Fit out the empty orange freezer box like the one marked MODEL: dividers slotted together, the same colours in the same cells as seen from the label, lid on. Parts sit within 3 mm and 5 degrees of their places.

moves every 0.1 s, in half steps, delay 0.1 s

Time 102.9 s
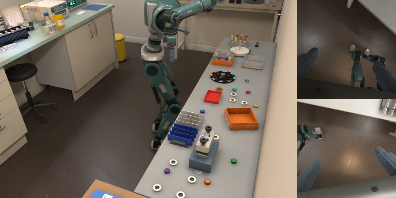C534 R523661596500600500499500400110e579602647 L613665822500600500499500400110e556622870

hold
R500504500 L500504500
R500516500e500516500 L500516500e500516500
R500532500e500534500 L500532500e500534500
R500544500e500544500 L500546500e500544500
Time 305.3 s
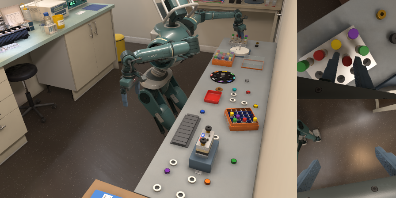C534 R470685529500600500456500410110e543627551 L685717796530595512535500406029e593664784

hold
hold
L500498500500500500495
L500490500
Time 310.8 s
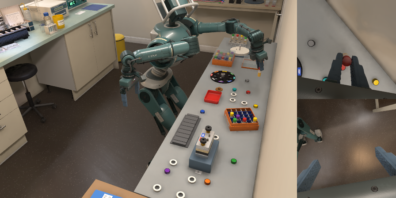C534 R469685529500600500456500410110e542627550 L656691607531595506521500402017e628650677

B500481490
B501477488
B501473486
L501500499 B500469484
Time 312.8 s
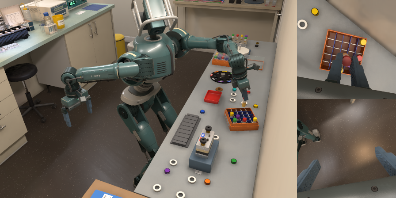C534 R413685494500600500438500421110e488627501 L611691532532595500500500400017e598650607

hold
hold
hold
hold
hold
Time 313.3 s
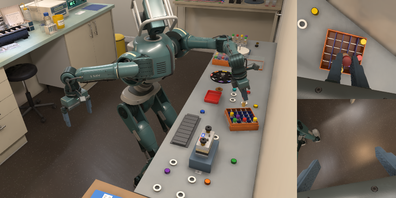C534 R412685495500600500438500421110e488627501 L611691532532595500500500400017e598650607

L500508500
L500516503
L502526504
L501532501
L500528500
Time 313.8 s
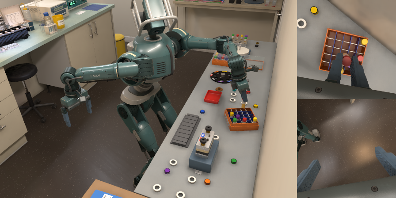C534 R412685494500600500438500421110e488627501 L611695533532595500500500400017e599652607

L501518501
L501508501
L500502500
hold
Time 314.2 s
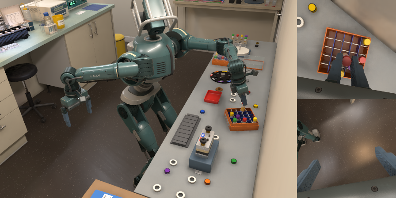C534 R412685494500600500438500421110e488627501 L611699533532595500500500400017e600654608

hold
L500506500
L499514499500502500500
L497526500
L497538500
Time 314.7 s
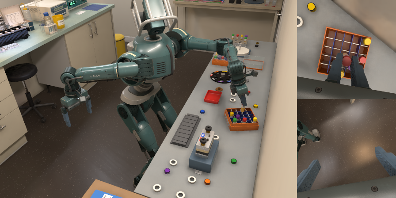C534 R412685494500600500438500421110e488627501 L611700533532595500499500400017e600655607

L499548501
L500552500
L499550499
L499540499e500516500
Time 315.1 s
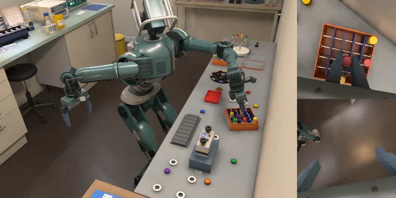C534 R412685494500600500438500421110e488627501 L611710533532595500499500400017e600660608

L500526500e500508500
L500514500e500504500
hold
hold
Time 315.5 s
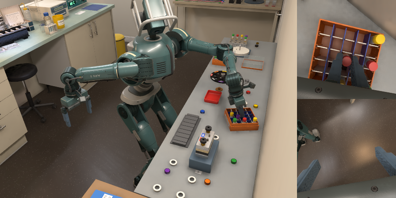C534 R412685495500600500438500421110e488627501 L611717533532595500499500400017e600663608

hold
hold
hold
L501502501
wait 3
L501502501500500500510
L501502501500500500509
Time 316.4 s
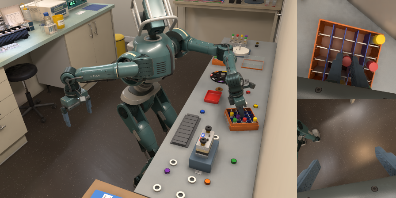C534 R412685494500600500438500421110e488627501 L611717533532595499499500400017e600663608

hold
hold
L500494500
L500484500
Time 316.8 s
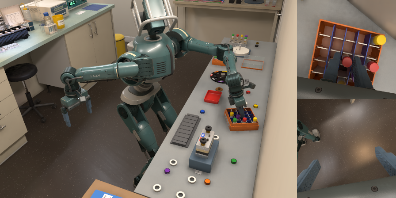C534 R412685494500600500438500421110e488627501 L611717533532595499499500400026e601663608

L500472503
L503460511
L512456528
L523460549
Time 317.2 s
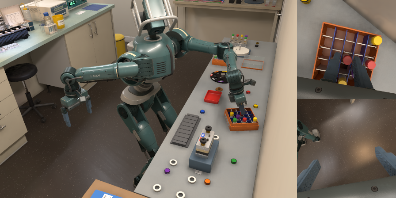C534 R412685494500600500438500421110e488627501 L611711534532595499499500400026e601660609

L530476570500498500503
L537490587e543490579
L541498596501496501500e541490591
L544500599
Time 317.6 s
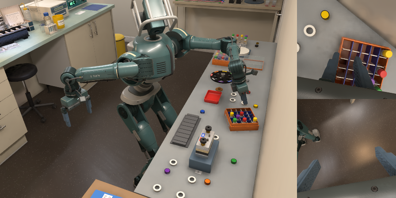C534 R412685494500600500438500421110e488627501 L617705548533595499500499400029e610657623

L544500599
L543502598500498500500
L543500598500496500500
L543500598
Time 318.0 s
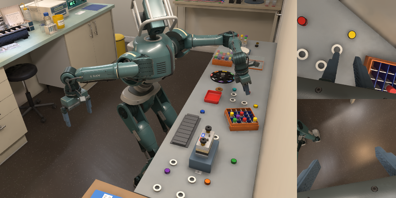C534 R412685494500600500438500421110e488627501 L627705570532595500502499400029e616658645

L543500598501496501500e500500593
L544502599e493498595
L543500598e487502590
L541500599500498500500e481506587
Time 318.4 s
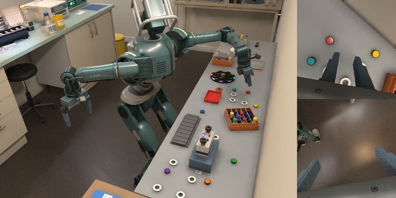C534 R412685494500600500438500421110e488627501 L637705592532595501504499400029e616658667

L543498598500496500500e476504587
L544500599
L543500598501496499500
L543500598
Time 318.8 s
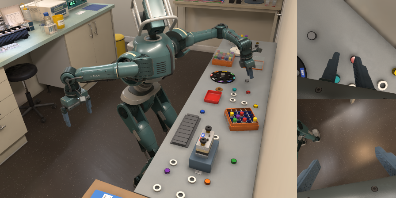C534 R412685494500600500438500421110e488627501 L646705614532595501506499400029e611660686

L543500598500498500500
L543502598501498501500
L544502599500496500500
L544500599500496500500
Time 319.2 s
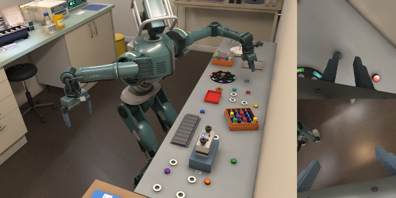C534 R412685495500600500438500421110e488627501 L655705635532595502508500400029e603661701

L543498598
L543500598500498500500
L543500598501496499500
L544500599
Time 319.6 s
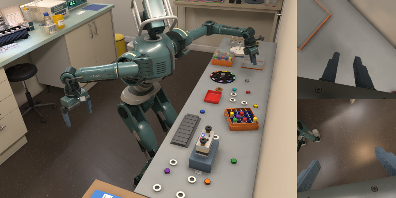C534 R412685494500600500438500421110e488627501 L665705657532595502510499400029e596662710

L543500598500498500500
L544500599500496500500
L544500599
L544500596
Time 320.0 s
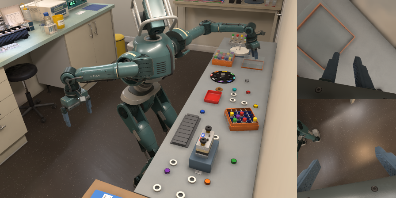C534 R412685494500600500438500421110e488627501 L674706679532595504512500401029e592662714

L541500591501498499500
L536500581
L529500563500498500500
L518500542500498500500
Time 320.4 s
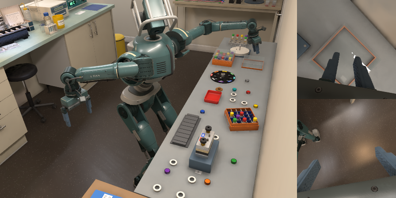C534 R412685494500600500438500421110e488627501 L683706700532595504513500401029e593662713

L509500522501498499500
hold
hold
hold
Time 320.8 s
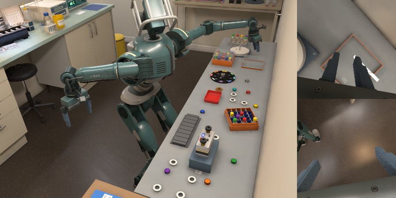C534 R412685494500600500438500421110e488627501 L686706706532595505515500401029e594662711

B500501501
B500505502
L501500501 B500510505
B499515508
B499519511
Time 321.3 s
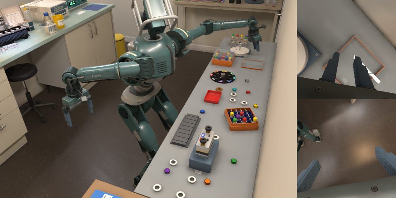C534 R415685495500600500439500421110e491627502 L686705708532595505515500401029e594662714

B499524513
B499528514
B499531516
B499533518
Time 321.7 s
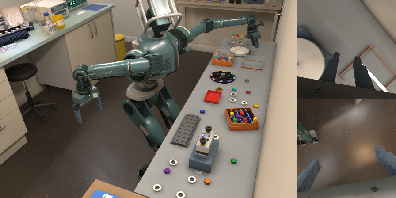C534 R425685501500600500442500419110e501627510 L689706724532595506519500402029e597662726

B499534519
B498535519
B498537520
B499537520
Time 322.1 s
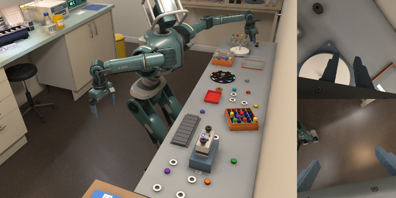C534 R441685509500600500447500415110e516627523 L691706747531595508525500403029e599662744

B499535519
B499533518
B498531516
B499528515
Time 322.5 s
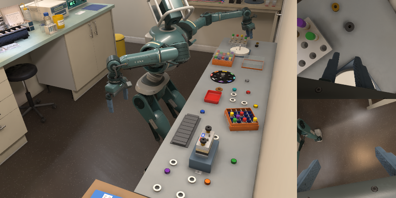C534 R457685519500600500452500412110e531627537 L693706771531595510530500405029e601662762

B499524513
B499520511
B499516509
B500511506
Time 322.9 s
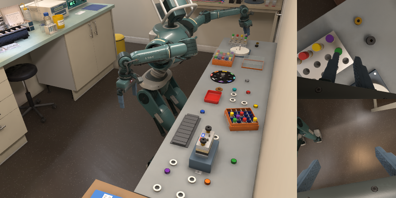C534 R467685527500600500455500411110e540627548 L693706788530595511534500406029e601662775

B500506503
hold
hold
hold
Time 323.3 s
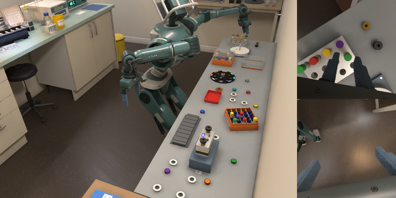C534 R470685529500600500456500410110e543627551 L692706793530595511535500406029e601662779

hold
hold
L501506499
L503514497
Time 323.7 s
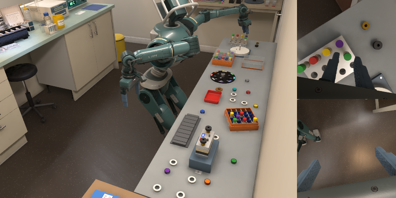C534 R470685529500600500456500410110e543627551 L692706793530595511535500406029e601662779

L503524497
L503532497500502500500
L503536497
L503536497
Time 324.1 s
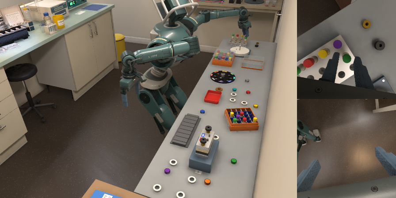C534 R470685529500600500456500410110e543627551 L693712792530595511535500406029e602663779

L500526497
L499514499
L499506501
hold
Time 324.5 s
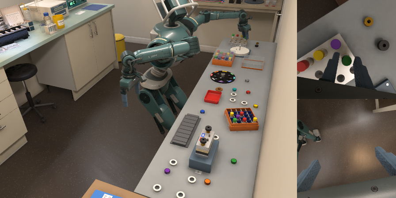C534 R470685529500600500456500410110e543627551 L693716792530595511534500406029e602663779

hold
L500500500500500500485
hold
hold
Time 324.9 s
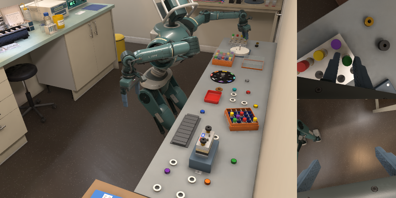C534 R470685529500600500456500410110e543627551 L693717792530595511534500406022e601663779

hold
L500498500500500500495
L500490500
L500478500
L500460500
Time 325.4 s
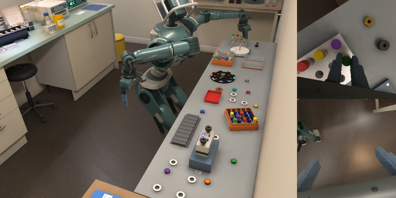C534 R470685529500600500456500410110e543627551 L693716792530595511534500406017e601663779

L500444500
L500430494
L500428486
L498440468
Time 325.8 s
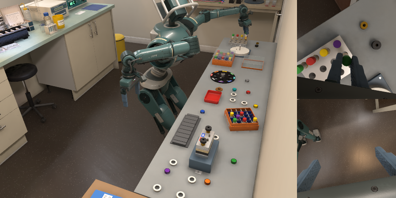C534 R470685529500600500456500410110e543627551 L693704792531595511535500406017e602662779

L494460445
L491480422500502500500
L487492406500502500500
L486500399500502500500
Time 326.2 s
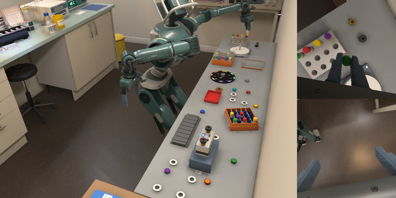C534 R470685529500600500456500410110e543627551 L692694780531594511534500406017e602662779

L485502396
L485500396499504501500
L487500394
L487500394
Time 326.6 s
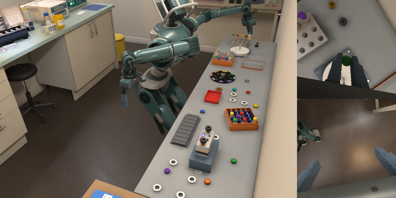C534 R470685529500600500456500410110e543627551 L689694758531594511532500405017e604662778

Re500500500 L487500394500502500500e530494476
L487500397
L487500397500502500500
L485502396499502501500
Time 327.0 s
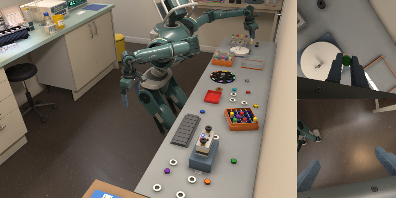C534 R470685529500600500456500410110e543627551 L686694734531594511531500405017e611661772

L488500396499504501500
L488500396
L487500397500502500500
L485500396500502500500e541490442
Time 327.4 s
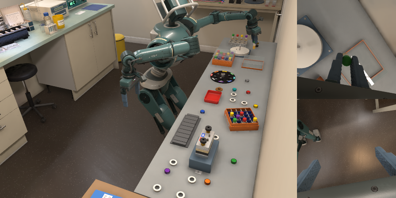C534 R470685529500600500456500410110e543627551 L683694711531595510529500404017e620661762

L485500396
L487500397500502500500
L487502397
L488500396499502499500
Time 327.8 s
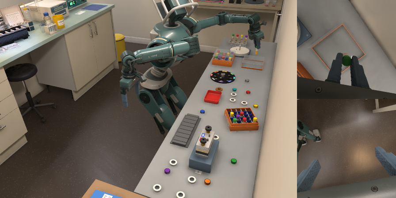C534 R470685529500600500456500410110e543627551 L680694688531595510528501404017e629660748

L487500394499504499500
L485500396e523492414
L487500397500502500500e517488412
L487498397e511490409
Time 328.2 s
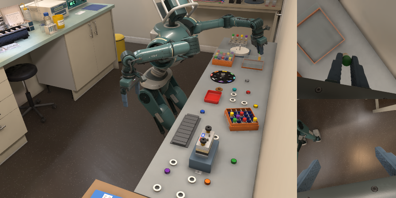C534 R470685529500600500456500410110e543627551 L677694665531595509526500404017e636659730

L488498396499502499500e506492406
L487500394499504499500
L487500397
L489500407
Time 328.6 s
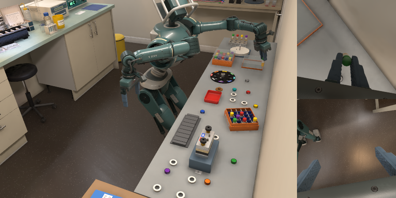C534 R470685529500600500456500410110e543627551 L674694642532595508525500403017e637657709

L489500421500502500500
L491500445
L496500466
L500500486
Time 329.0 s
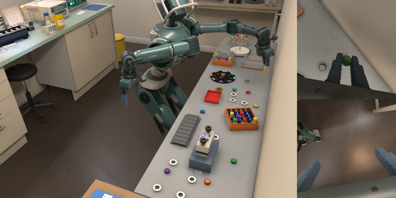C534 R470685529500600500456500410110e543627551 L672694625531595508524501403017e634656691

hold
hold
hold
L500500500 B500497499
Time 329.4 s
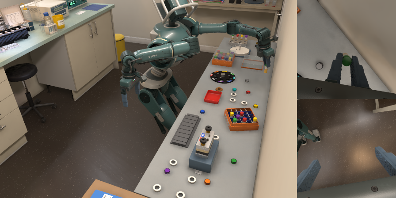C534 R470685529500600500456500410110e543627551 L672694623532595508524500403017e634656690

B500493496
B500489494
B501484491
B501480489
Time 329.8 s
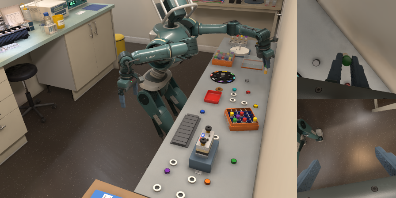C534 R467685526500600500455500411110e541627548 L670694618532595507522500403017e633656686

B501476487
B500473485
B500470484
B501467482
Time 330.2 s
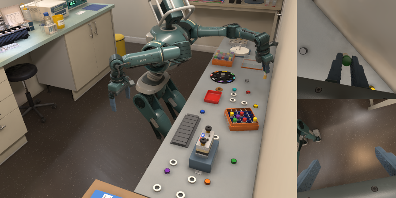C534 R456685519500600500451500413110e532627538 L663694602532595506518500402017e629656673

B501465481
B501465480
B501464480
B501463480
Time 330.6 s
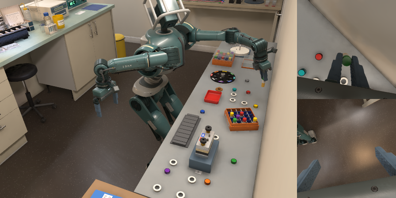C534 R441685509500600500446500416110e518627525 L652694580532595504512500401017e622656653

B501463480
B500464480
B500466481
B501469483
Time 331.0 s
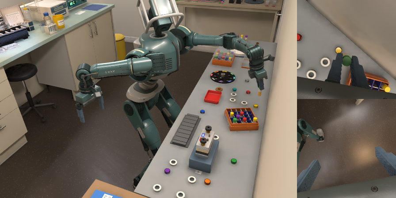C534 R424685500500600500441500419110e502627511 L639694557532595502506500400017e614656632

B501471484
B501474485
B501477487
B500481490
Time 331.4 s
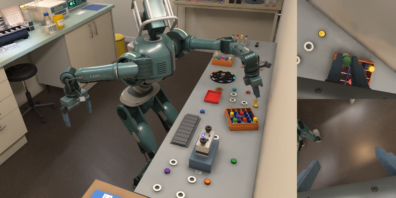C534 R411685494500600500437500422110e488627500 L628694541533595501502500400017e607656616

B500485492
B500490494
B500495497
hold
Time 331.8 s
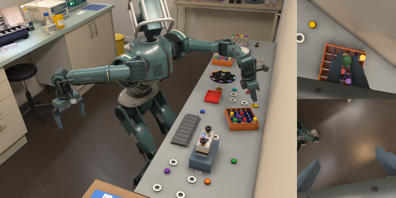C534 R404685491500600500436500423110e481627495 L623694533533595500499500400017e602656607

hold
hold
hold
L500506500
L501512499
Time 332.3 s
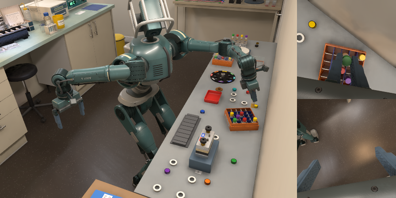C534 R404685491500600500436500423110e481627495 L623694533532595500499500400017e602656607

L501524499
L500534497499500501500
L501544499
L503550497
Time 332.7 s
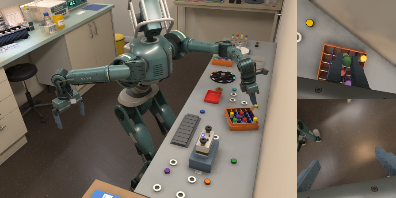C534 R404685491500600500436500423110e480627495 L623699533532595500499500400017e603659607

L501554499
L499552499
L500546500
L500538500
